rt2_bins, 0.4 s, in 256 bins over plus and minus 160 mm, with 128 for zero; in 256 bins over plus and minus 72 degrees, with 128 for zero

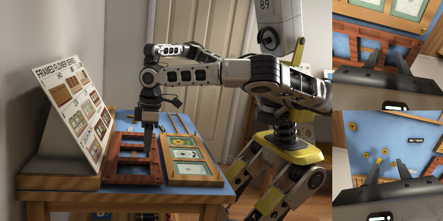R 444 -348 131, 0 0 -100, -19 98 0, 47. L 567 77 83, -1 0 -100, 25 97 0, 47. Base. Camera 783 739 403, -36 -89 -28, -93 34 10

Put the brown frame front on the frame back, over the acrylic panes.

0 128 128 128 128 128 128 146 150 115 106 128 128 128 146 128 128 128
